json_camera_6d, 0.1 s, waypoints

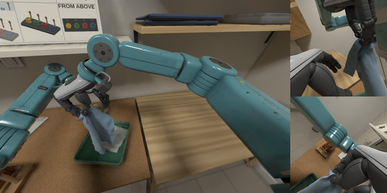R -212 55 316, -10 79 60, -98 2 -20, 0, tips 15 35 124, 20 48 124, 4 47 125. L -209 51 428, 34 91 24, -94 31 16, 58, tips 15 -10 124, 21 -84 125, 4 -83 125. Base. Head -12 38. Camera 553, 0 -79 -62
{"right": {"position": [-0.212, 0.055, 0.316], "rotation": [0.173, 0.609, -0.774, -0.979, 0.023, -0.201], "gripper": 0.000, "thumb": [0.015, 0.035, 0.124], "index": [0.020, 0.048, 0.124], "middle": [0.004, 0.047, 0.125]}, "left": {"position": [-0.209, 0.051, 0.428], "rotation": [-0.068, 0.281, -0.957, -0.936, 0.314, 0.159], "gripper": 0.058, "thumb": [0.015, -0.010, 0.124], "index": [0.021, -0.084, 0.125], "middle": [0.004, -0.083, 0.125]}, "base": [0.000, 0.000, 0.000], "head": [-0.209, 0.664]}

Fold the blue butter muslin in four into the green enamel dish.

{"right": {"position": [-0.213, 0.058, 0.312], "rotation": [0.231, 0.602, -0.765, -0.967, 0.059, -0.246], "gripper": 0.000, "thumb": [0.019, 0.065, 0.111], "index": [0.019, 0.031, 0.115], "middle": [0.005, 0.038, 0.120]}, "left": {"position": [-0.210, 0.058, 0.428], "rotation": [-0.061, 0.201, -0.978, -0.953, 0.279, 0.117], "gripper": 0.059, "thumb": [0.015, -0.010, 0.124], "index": [0.021, -0.084, 0.125], "middle": [0.004, -0.084, 0.125]}, "base": [0.000, 0.000, 0.000], "head": [-0.212, 0.664]}
